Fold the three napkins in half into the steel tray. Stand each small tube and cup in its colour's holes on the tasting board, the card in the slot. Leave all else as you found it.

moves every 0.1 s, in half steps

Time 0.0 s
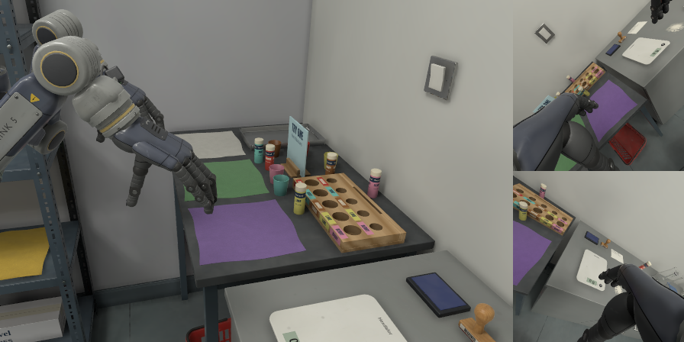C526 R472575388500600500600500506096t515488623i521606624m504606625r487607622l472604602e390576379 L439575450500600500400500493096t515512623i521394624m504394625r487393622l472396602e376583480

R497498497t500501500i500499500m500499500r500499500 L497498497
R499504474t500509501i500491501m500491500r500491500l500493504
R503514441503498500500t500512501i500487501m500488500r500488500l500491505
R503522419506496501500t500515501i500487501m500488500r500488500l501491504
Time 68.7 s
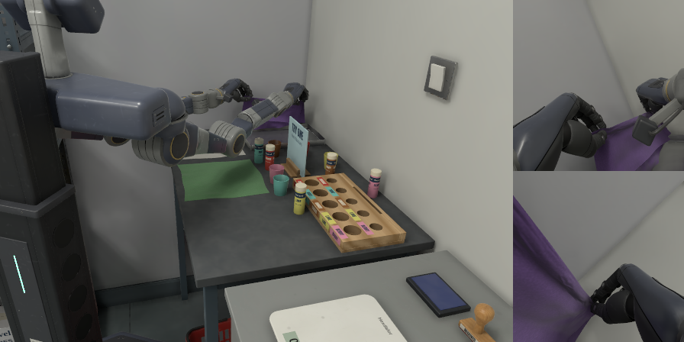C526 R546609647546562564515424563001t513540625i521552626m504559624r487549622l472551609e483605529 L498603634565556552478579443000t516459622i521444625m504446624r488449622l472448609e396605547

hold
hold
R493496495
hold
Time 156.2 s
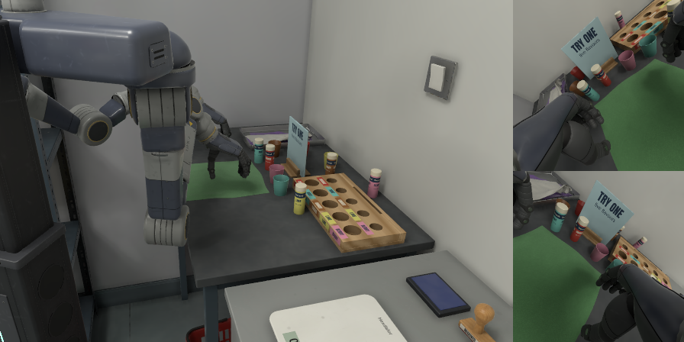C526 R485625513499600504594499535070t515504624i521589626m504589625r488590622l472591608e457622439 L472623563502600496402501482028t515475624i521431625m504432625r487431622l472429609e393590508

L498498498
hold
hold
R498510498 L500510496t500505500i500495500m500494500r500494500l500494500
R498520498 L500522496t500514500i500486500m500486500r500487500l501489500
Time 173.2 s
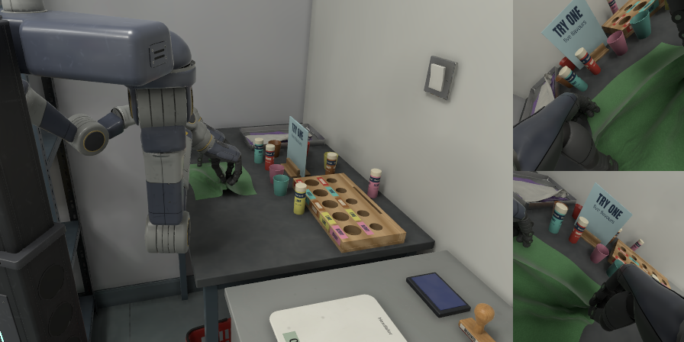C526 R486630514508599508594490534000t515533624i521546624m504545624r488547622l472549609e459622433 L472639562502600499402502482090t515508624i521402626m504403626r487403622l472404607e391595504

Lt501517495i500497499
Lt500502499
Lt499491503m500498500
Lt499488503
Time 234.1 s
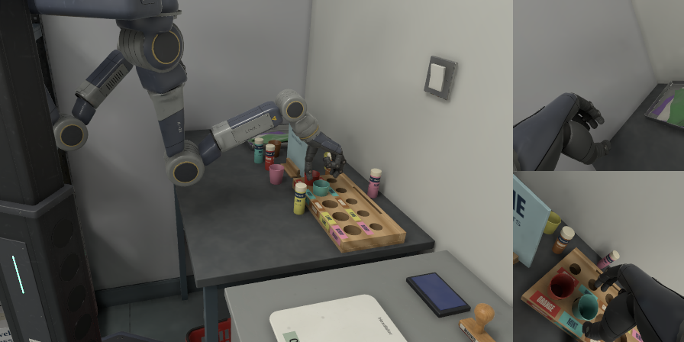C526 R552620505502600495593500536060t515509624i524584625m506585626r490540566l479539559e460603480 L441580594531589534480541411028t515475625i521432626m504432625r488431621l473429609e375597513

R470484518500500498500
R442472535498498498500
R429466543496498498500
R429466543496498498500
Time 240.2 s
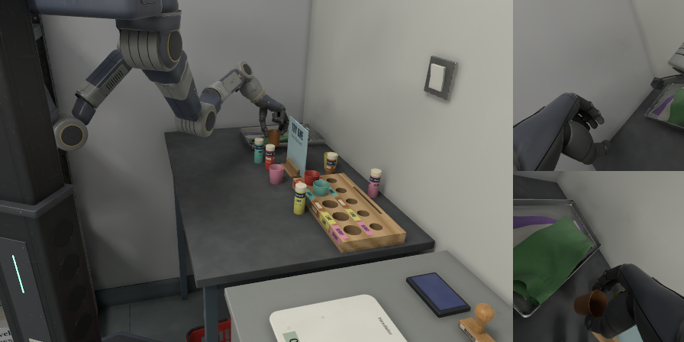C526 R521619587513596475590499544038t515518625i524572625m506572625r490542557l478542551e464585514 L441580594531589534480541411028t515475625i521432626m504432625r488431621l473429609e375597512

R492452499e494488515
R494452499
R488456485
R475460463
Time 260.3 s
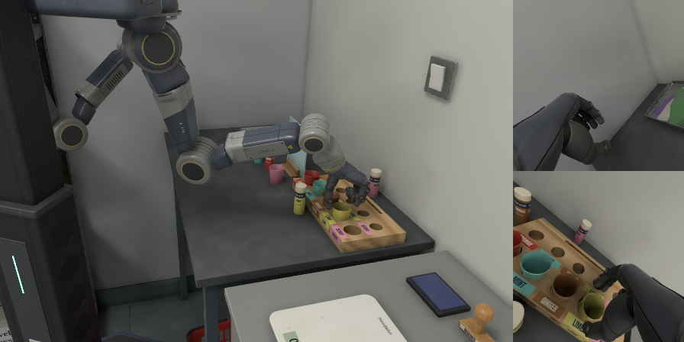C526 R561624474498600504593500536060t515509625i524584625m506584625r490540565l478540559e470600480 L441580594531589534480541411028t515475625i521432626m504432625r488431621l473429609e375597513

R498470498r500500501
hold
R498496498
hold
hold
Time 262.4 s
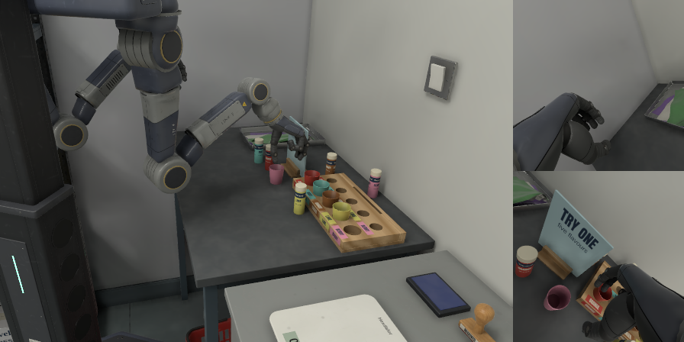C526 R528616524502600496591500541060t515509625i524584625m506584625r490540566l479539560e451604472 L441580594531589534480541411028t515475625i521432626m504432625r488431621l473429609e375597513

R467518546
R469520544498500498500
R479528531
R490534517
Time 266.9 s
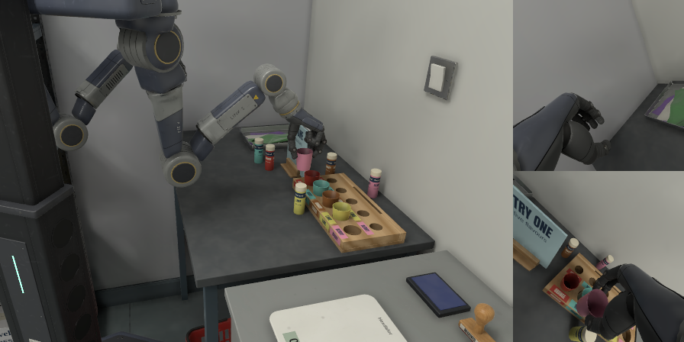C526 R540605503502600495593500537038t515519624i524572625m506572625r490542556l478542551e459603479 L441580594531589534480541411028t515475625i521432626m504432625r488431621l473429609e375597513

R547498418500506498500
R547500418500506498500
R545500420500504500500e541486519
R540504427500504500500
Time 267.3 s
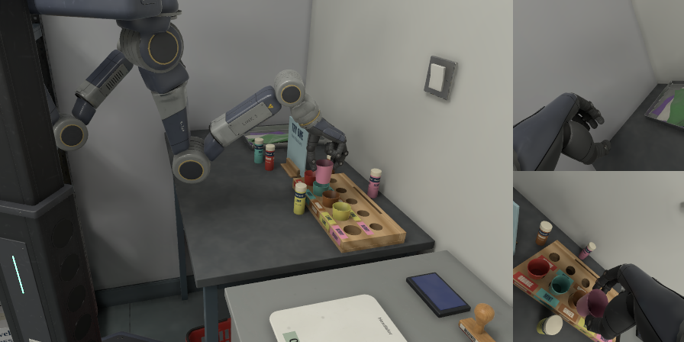C526 R551605485502600495594500533038t515519624i524572625m506572625r490542556l478542551e467601482 L441580594531589534480541411028t515475625i521432626m504432625r488431621l473429609e375597513

R534512432498506498500
R532516434498506498500
R532514434500504500500
R532514434500504500500
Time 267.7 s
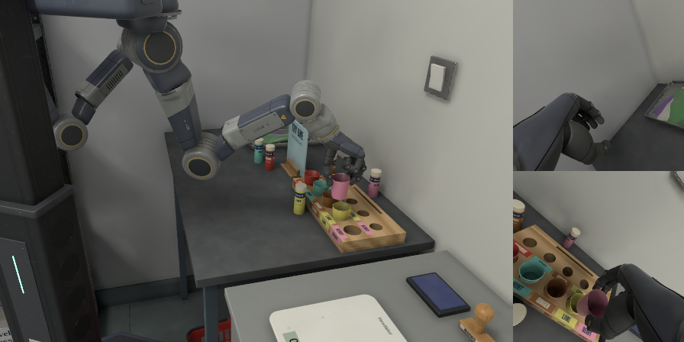C526 R559608471501600495595500530038t515519624i524572625m506572625r490542556l478542551e474599483 L441580594531589534480541411028t515475625i521432626m504432625r488431621l473429609e375597513

R531518436500504498500
R524528447500504498500
R516538462
R506544479
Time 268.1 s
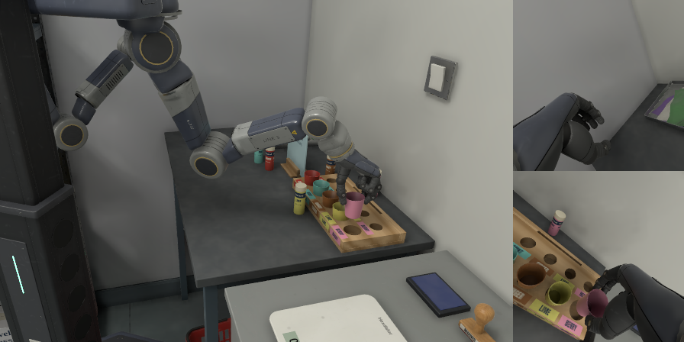C526 R565615459501600495596500528038t515519624i524572625m506572625r490542556l478542551e478597481 L441580594531589534480541411028t515475625i521432626m504432625r488431621l473429609e375597513

R499542494
R496526498
hold
hold
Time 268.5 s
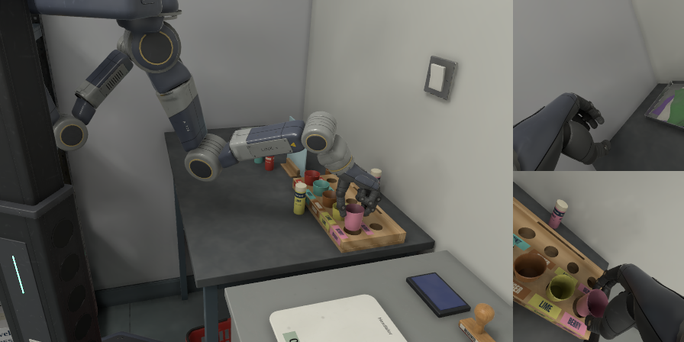C526 R565621458502600495596500528038t515519624i524572625m506572625r490542556l478542551e475599480 L441580594531589534480541411028t515475625i521432626m504432625r488431621l473429609e375597513

hold
R500504500
R500510500
R498512500
R498510500
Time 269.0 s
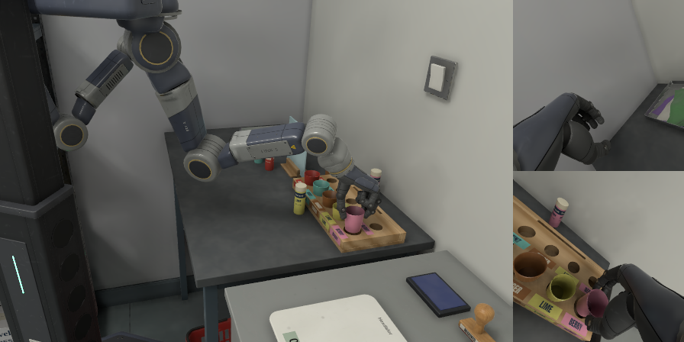C526 R565623459502600495596500528038t515519624i524572625m506572625r490542556l478542551e475599479 L441580594531589534480541411028t515475625i521432626m504432625r488431621l473429609e375597513

R498510500
R498510498
R498510498
R498512498
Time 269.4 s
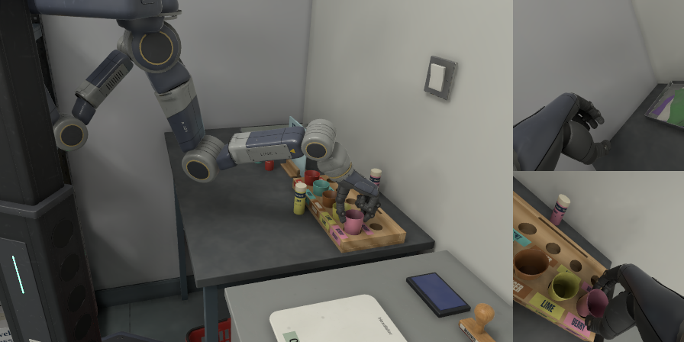C526 R565625459502600495596500528038t515519624i524572625m506572625r490542556l478542551e474599479 L441580594531589534480541411028t515475625i521432626m504432625r488431621l473429609e375597513

R498512498
R498510498
R498506498
hold
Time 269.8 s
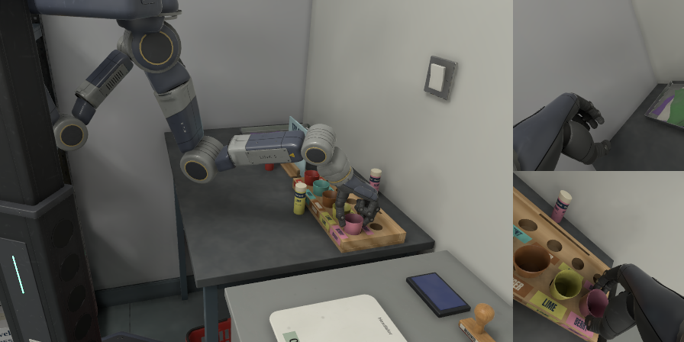C526 R565628459502600495596500528038t515519624i524572625m506572625r490542556l478542551e473600479 L441580594531589534480541411028t515475625i521432626m504432625r488431621l473429609e375597513

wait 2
Rt501505500i500497500m500498500
Rt500501500i500499500m500499500
Rt500499500i500502500m500501500
Rt500498500i500503500m500503500
Rt500497500i500504500m500504500
Rt500493500i500508500m500509500r500499502l500499502
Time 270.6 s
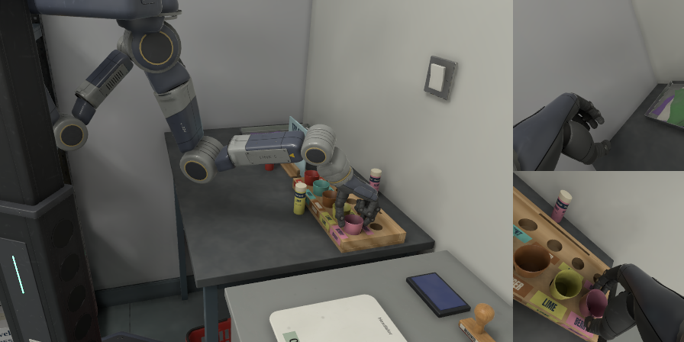C526 R565628459502600495596500528044t515516625i524575625m506575625r490542556l478542551e473600479 L441580594531589534480541411028t515475625i521432626m504432625r488431621l473429609e375597513

Ri500508500r500497503l500499504
Ri499505500r500499506l500499503
Rm500502500r500499504l501499505
hold
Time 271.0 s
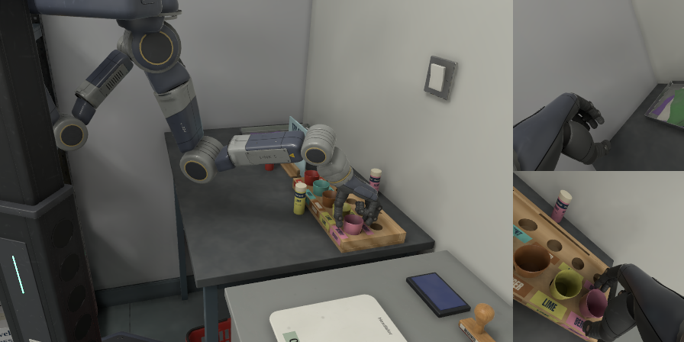C526 R565628459502600495596500528057t515510624i524583625m506583626r490540562l478540556e473600479 L441580594531589534480541411028t515475625i521432626m504432625r488431621l473429609e375597513

Rr500500502l501499504
Rr500500502l500500502
Rr500500502l500500501
Rr500500502
R498490498
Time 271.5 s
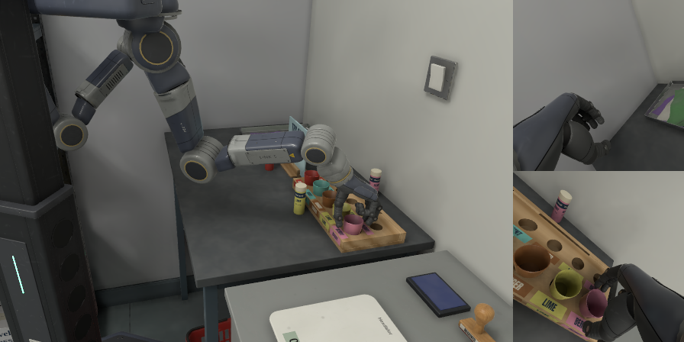C526 R565628459502600495596500528058t515510624i523583625m506583626r490540565l479539559e473600479 L441580594531589534480541411028t515475625i521432626m504432625r488431621l473429609e375597513

R498474498
R498464498
R496462500r500500501
R498470500
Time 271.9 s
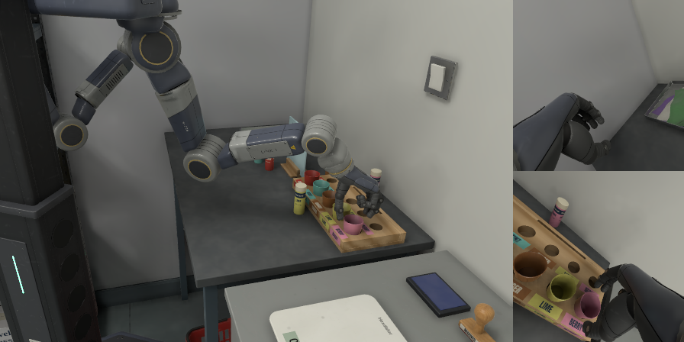C526 R565622459502600495596500527058t515510624i523583625m506583626r490540566l479539559e475599480 L441580594531589534480541411028t515475625i521432626m504432625r488431621l473429609e375597513

R498484498
hold
R498498498
hold
hold
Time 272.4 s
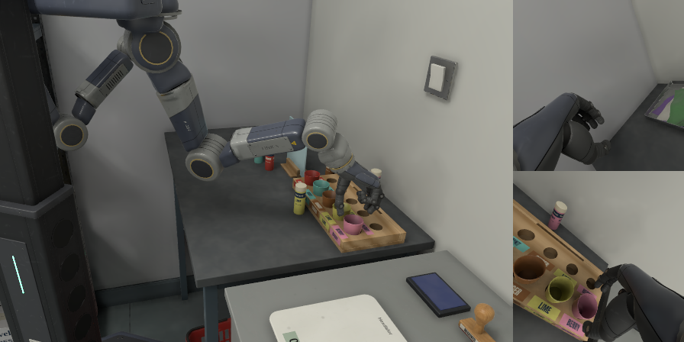C526 R565620459502600495596500528058t515510624i523583625m506583626r490540566l479539559e476598480 L441580594531589534480541411028t515475625i521432626m504432625r488431621l473429609e375597513

R476488519502500500500t500504500i500496500m500496500
R454478540504500502500t500505500i500495500m500495500
R445474549504500502500t500505500i500495500m500495500
R445474549506500501500t500504500i500497500m500496500
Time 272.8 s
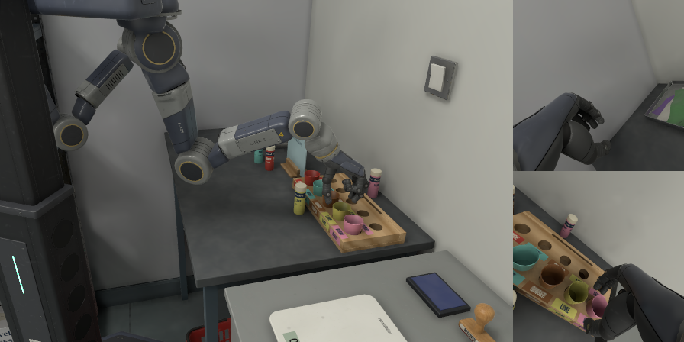C526 R556616467501600497596500527048t515515624i523578626m506578626r490540566l479539559e469601479 L441580594531589534480541411028t515475625i521432626m504432625r488431621l473429609e375597513

R445476547t500504500i500498500r500500499
R447478547504498502500t500502500r500501500
R448486552t500505499i500497499m500497499r500500499
R447494561502500502500t499500500i501500500m500500499r500500501
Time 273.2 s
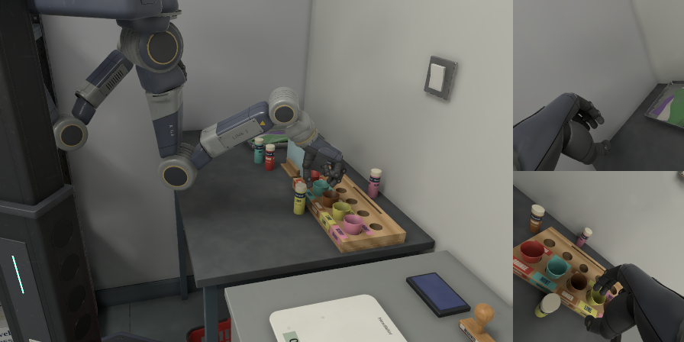C526 R545612479501600499596499528041t515519624i523575625m506575625r490540566l479539559e458603476 L441580594531589534480541411028t515475625i521432626m504432625r488431621l473429609e375597513

R445498565t500499500i500501500m500501500
R449502560
R465516540
R482530520
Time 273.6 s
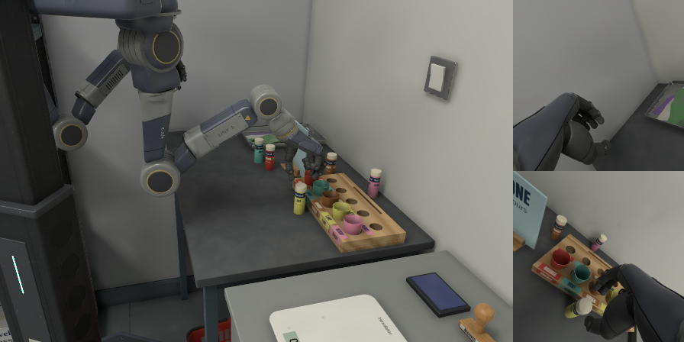C526 R536614490501600500596500528044t515517624i523577625m506576625r490540567l479539559e449604468 L441580594531589534480541411028t515475625i521432626m504432625r488431621l473429609e375597513

R493534507r500500499
R498532500
R498530498
R498528498
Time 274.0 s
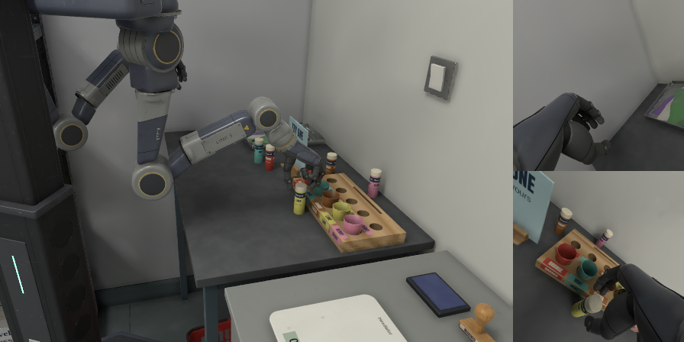C526 R536622491500600500596500528044t515517624i523577625m506576625r490540566l479539559e445604464 L441580594531589534480541411028t515475625i521432626m504432625r488431621l473429609e375597513

R496516498
R498504498
hold
R498498498
Rt500504500i500496500m500496500
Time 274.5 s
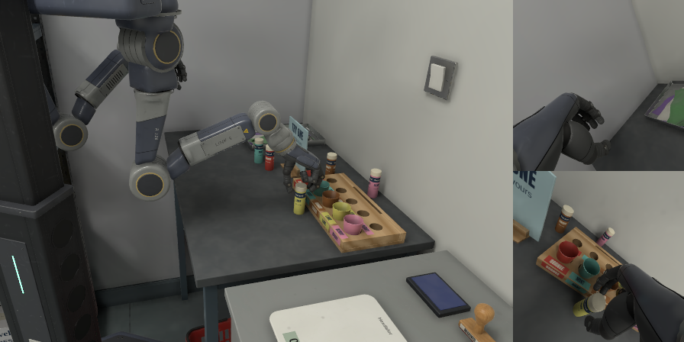C526 R536623491500600500596500528044t515518624i523576625m506576625r490540566l479539559e443604463 L441580594531589534480541411028t515475625i521432626m504432625r488431621l473429609e375597513

Rt500505500i500495500m500495500
Rm500495500
Rt500504500i500495500m500495500
Rt500504500i500496500m500495500
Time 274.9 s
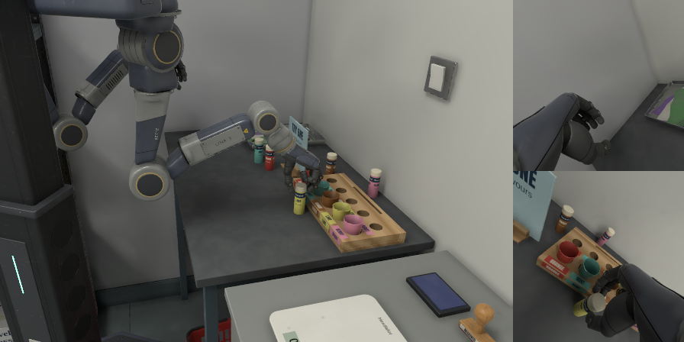C526 R536623491500600500596500528031t515523624i523570625m506569625r490540566l479539559e443604462 L441580594531589534480541411028t515475625i521432626m504432625r488431621l473429609e375597513

Rt500504500i500495500m500495500
Rt500504500i500495500m500495500
Rt500504500i500495500m500498500
Rt500501500i501500500
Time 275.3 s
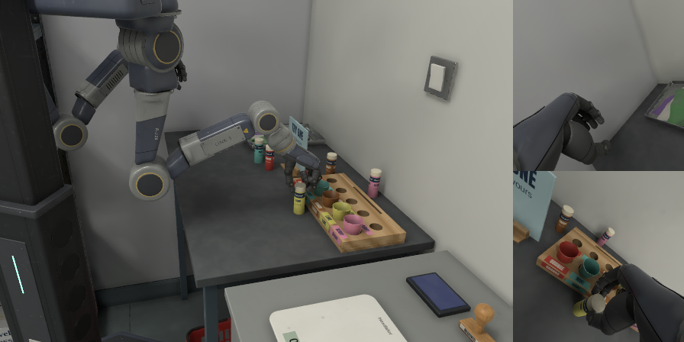C526 R536623491500600500596500528026t515525625i524566626m506566626r490540566l479539559e443604462 L441580594531589534480541411028t515475625i521432626m504432625r488431621l473429609e375597513

Rt500505499i500499500m500498499
Rt500510498i499497499m500495498r500500497l500500498
Rt501511497i499495498l501500497
Rt501511497i499494498m500493498r500500497
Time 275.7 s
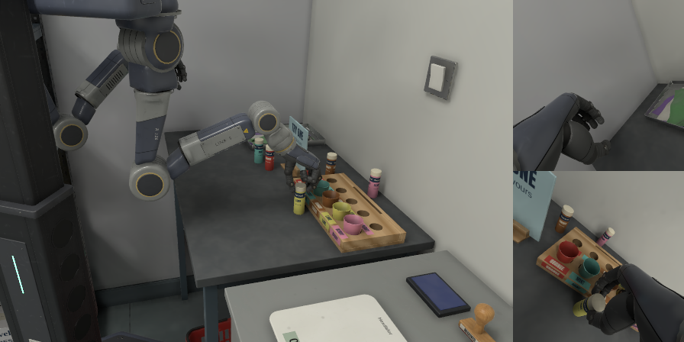C526 R536623491500600500596500528024t515527624i524566625m506566625r490540563l479539557e443604462 L441580594531589534480541411028t515475625i521432626m504432625r488431621l473429609e375597513

Rr500500497l501501498
Rr500500497l500500498
Rr500500497l500500498
hold
R498496498r500501497l500501498
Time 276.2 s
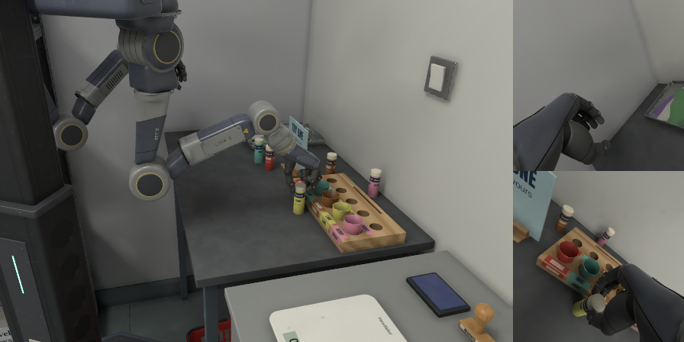C526 R536623491500600500596500528024t515527624i524565625m506565625r491540560l479540554e443604462 L441580594531589534480541411028t515475625i521432626m504432625r488431621l473429609e375597513

R498486498
R498474498
R498470498r499501499l500501498
R498468498
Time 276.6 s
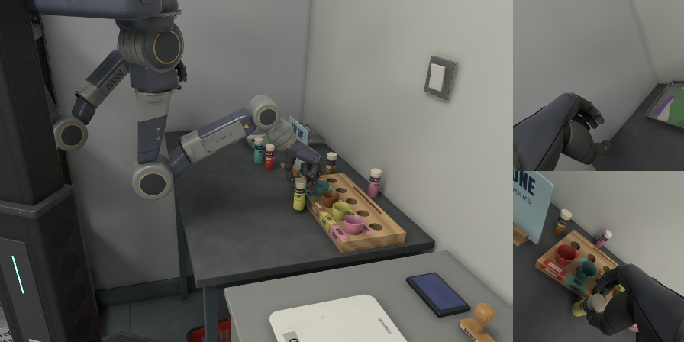C526 R536619491500600500596500528024t515526624i524565625m506565626r490541557l479541552e445604464 L441580594531589534480541411028t515475625i521432626m504432625r488431621l473429609e375597513

R502456498
R506442497r500501499
R505436495
R509440495
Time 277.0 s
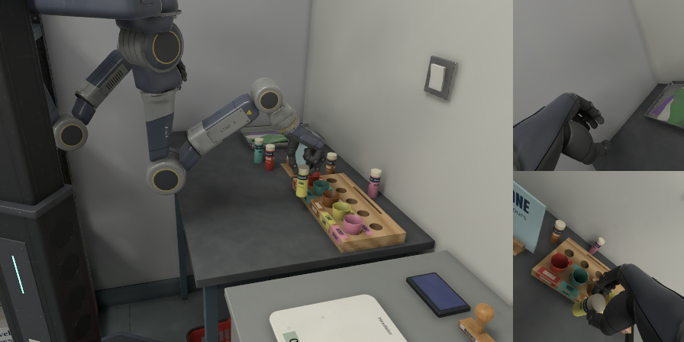C526 R537608490501600500596500528024t515526624i524565625m506565626r490542556l478542551e453604472 L441580594531589534480541411028t515475625i521432626m504432625r488431621l473429609e375597513

R525458489500496500500
R544480481500492500500
R554490480500490500500
R554490480500492500500
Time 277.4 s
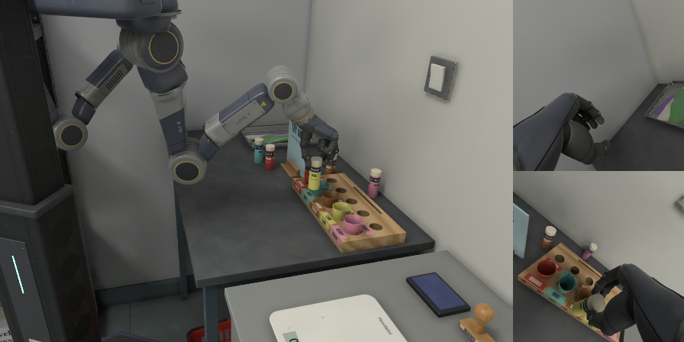C526 R546602487500600500595500533024t515526624i524565625m506565626r490542556l478542551e465601482 L441580594531589534480541411028t515475625i521432626m504432625r488431621l473429609e375597513

R552490480500492500500
R552492480500490500500
R552496482500490498500
R550502482500492498500
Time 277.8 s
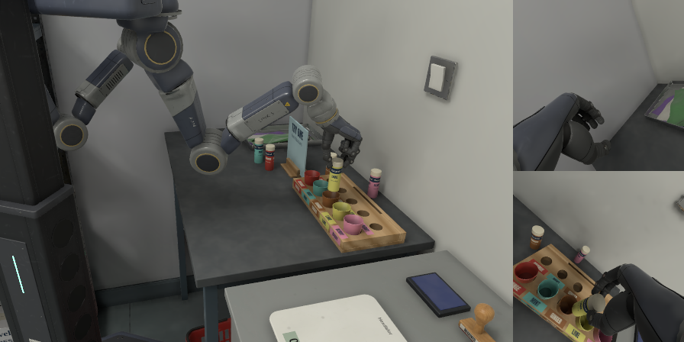C526 R558601483500600500592500539024t515526624i524565625m506565626r490542556l478542551e477596485 L441580594531589534480541411028t515475625i521432626m504432625r488431621l473429609e375597513

R550504482500492498500
R552504484500492498500
R550504484500492498500
R548508484500492500500
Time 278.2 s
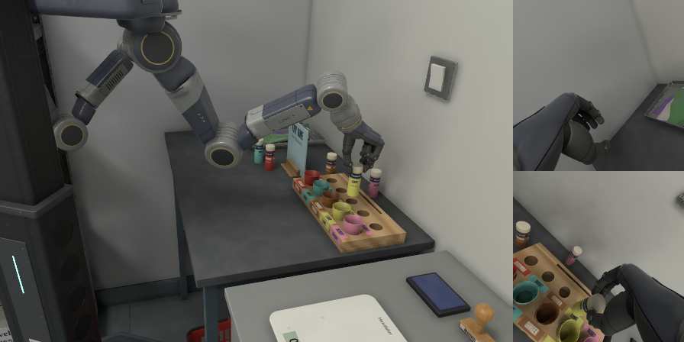C526 R570603480500600500589500545024t515526624i524565625m506565626r490542556l478542551e487592485 L441580594531589534480541411028t515475625i521432626m504432625r488431621l473429609e375597513

R537522488500494500500
R521536493
R508542497
R500540498
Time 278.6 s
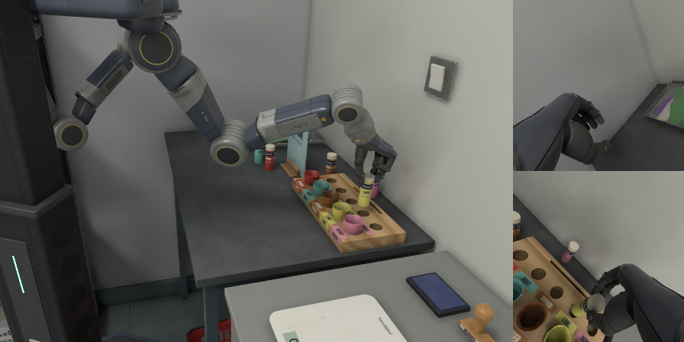C526 R576610478499600500588501547024t515526624i524565625m506565626r490542556l478542551e489591484 L441580594531589534480541411028t515475625i521432626m504432625r488431621l473429609e375597513

R498524498
hold
R498498500
hold
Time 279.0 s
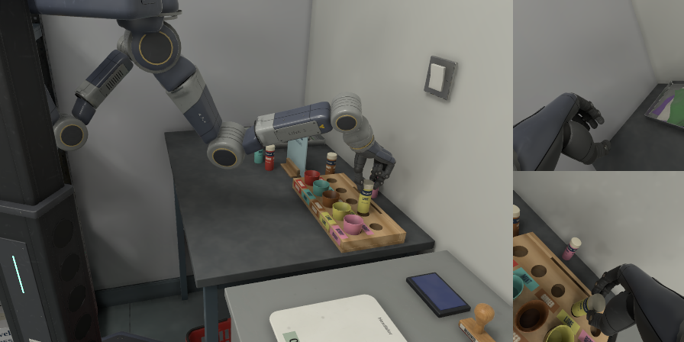C526 R576613478500600500588500547024t515526624i524565625m506565626r490542556l478542551e488592484 L441580594531589534480541411028t515475625i521432626m504432625r488431621l473429609e375597513

R496498498
hold
R498500498
R502504496
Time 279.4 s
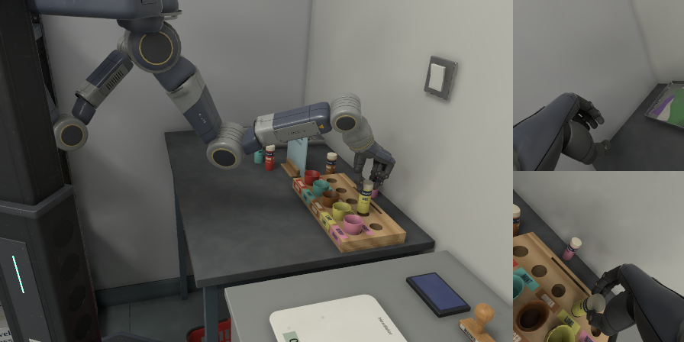C526 R576614478500600500588500547024t515526624i524565625m506565626r490542556l478542551e487592484 L441580594531589534480541411028t515475625i521432626m504432625r488431621l473429609e375597513

R501506494
hold
hold
hold
R496498500
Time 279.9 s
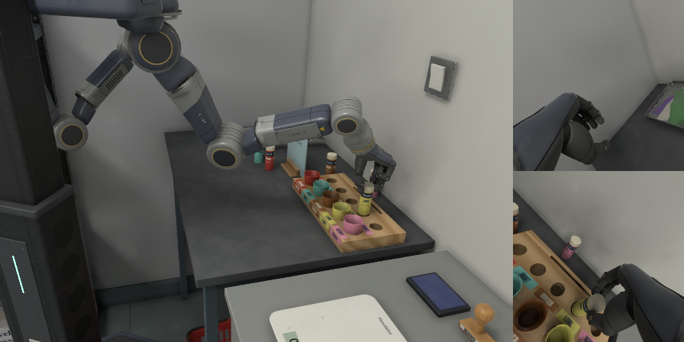C526 R577615478500600500588500547024t515526624i524565625m506565626r490542556l478542551e488592483 L441580594531589534480541411028t515475625i521432626m504432625r488431621l473429609e375597513

R498500502
R498502500
R498504498
R498504498
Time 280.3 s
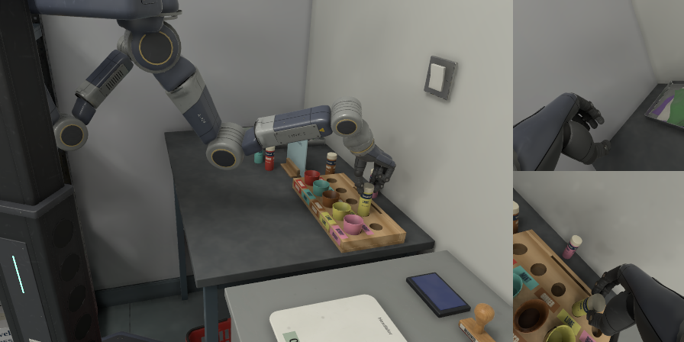C526 R577616478500600500588500547024t515526624i524565625m506565626r490542556l478542551e487592483 L441580594531589534480541411028t515475625i521432626m504432625r488431621l473429609e375597513

R498504498
hold
hold
hold
R496504498
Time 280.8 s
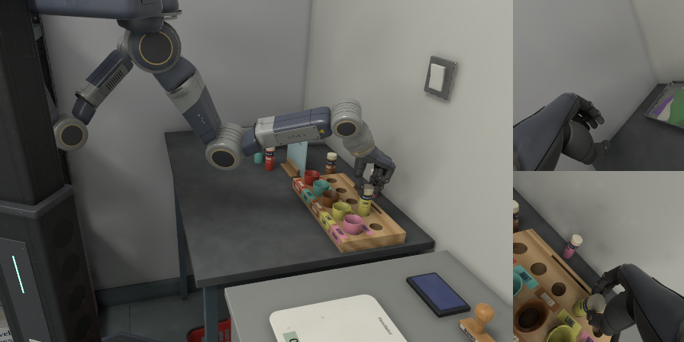C526 R577617478500600500588500547024t515526624i524565625m506565626r490542556l478542551e487592483 L441580594531589534480541411028t515475625i521432626m504432625r488431621l473429609e375597513

R496508498
R498510498
R498510498
R498510498
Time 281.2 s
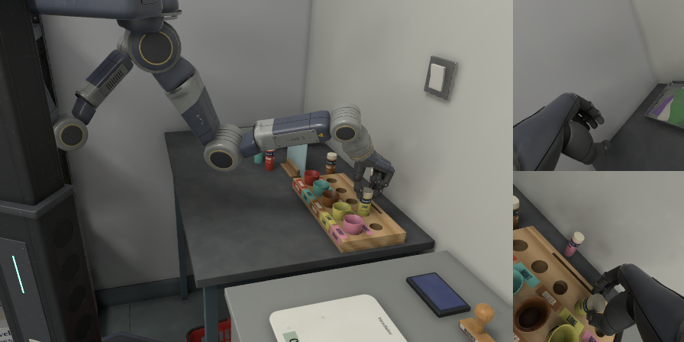C526 R577619478500600500588500547024t515526624i524565625m506565626r490542556l478542551e486593483 L441580594531589534480541411028t515475625i521432626m504432625r488431621l473429609e375597513

R498508500
R498504500
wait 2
Rt501508498i500496499m500495498r500501500
Rt500503500i500499500m500498500
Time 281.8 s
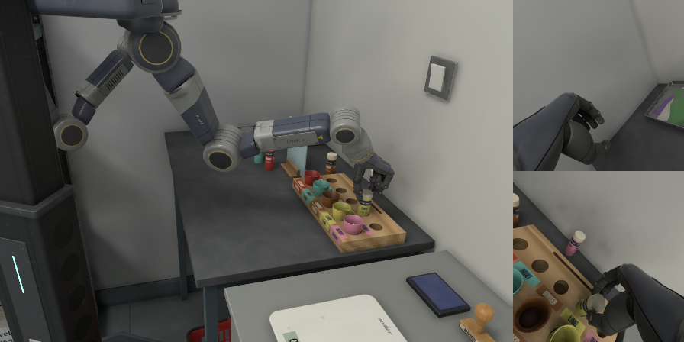C526 R577621478500600500588500547024t516526624i524565625m507565625r490542556l478542551e485593483 L441580594531589534480541411028t515475625i521432626m504432625r488431621l473429609e375597513

Rt500499500i500501500m500501500r500499500
Rt500498500i500502500m500502500r500499500
Rt500497500i500504500m500503500
Rt500496500i500504500m500504500
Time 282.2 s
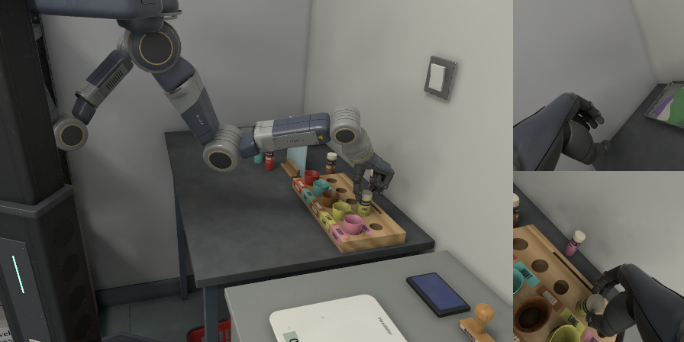C526 R577621478500600500588500547030t515523624i524569625m507568626r490542556l478542551e485593483 L441580594531589534480541411028t515475625i521432626m504432625r488431621l473429609e375597513

Rt500493500i500508500m500509500r500500503l500500503
Rt500495500r500499504l500499503
Rr500499507l501498506
Rl500499503
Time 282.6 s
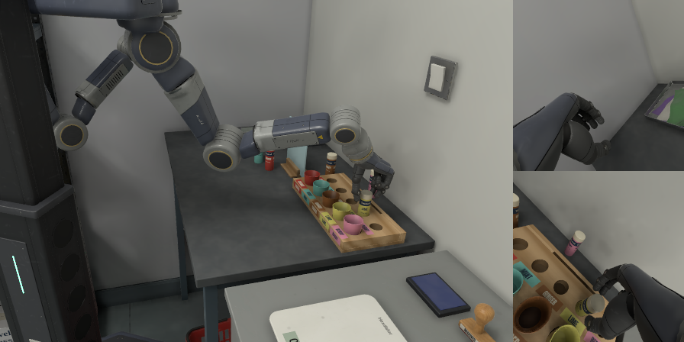C526 R577621478500600500588500547043t515518624i524576625m507576626r490540562l479540556e485593483 L441580594531589534480541411028t515475625i521432626m504432625r488431621l473429609e375597513

Rr500500504l500500503
Rl500500502
Rr500500502
hold
R498496498l500500501
R498482498
